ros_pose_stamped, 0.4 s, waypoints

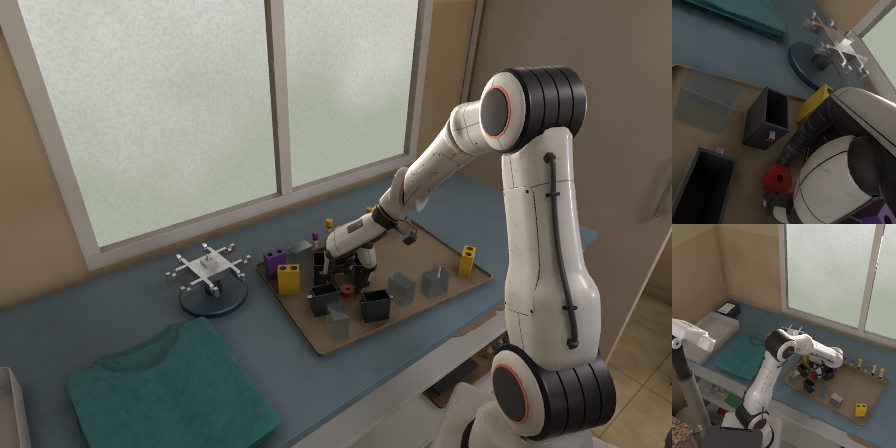R 499 -262 29, 0 0 -100, 86 51 0, 15, tips 21 40 176, 22 92 178, 9 62 100, -14 57 90, -30 56 81. Base. Camera 121 467 709, 42 -74 -52, -87 -50 1
pose: {position: {x: 0.4989, y: -0.2619, z: 0.0291}, orientation: {x: -0.496, y: -0.868, z: 0.001, w: 0.001}}
gripper: {position: 0.0151}
thumb: {thumb_x: 0.0214, thumb_y: 0.0405, thumb_z: 0.1763}
index: {index_x: 0.0225, index_y: 0.0922, index_z: 0.1776}
middle: {middle_x: 0.0091, middle_y: 0.0615, middle_z: 0.1002}
ring: {ring_x: -0.0139, ring_y: 0.0571, ring_z: 0.0898}
little: {little_x: -0.0297, little_y: 0.0559, little_z: 0.0808}
base: {forward: 0.0000, left: 0.0000, turn_left: 0.000}

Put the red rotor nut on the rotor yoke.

pose: {position: {x: 0.4992, y: -0.2622, z: 0.0333}, orientation: {x: -0.496, y: -0.868, z: 0.001, w: 0.001}}
gripper: {position: 0.0001}
thumb: {thumb_x: 0.0224, thumb_y: 0.0535, thumb_z: 0.1735}
index: {index_x: 0.0230, index_y: 0.0798, index_z: 0.1752}
middle: {middle_x: 0.0092, middle_y: 0.0617, middle_z: 0.0931}
ring: {ring_x: -0.0138, ring_y: 0.0582, ring_z: 0.0831}
little: {little_x: -0.0298, little_y: 0.0578, little_z: 0.0753}
base: {forward: 0.0001, left: 0.0000, turn_left: 0.000}
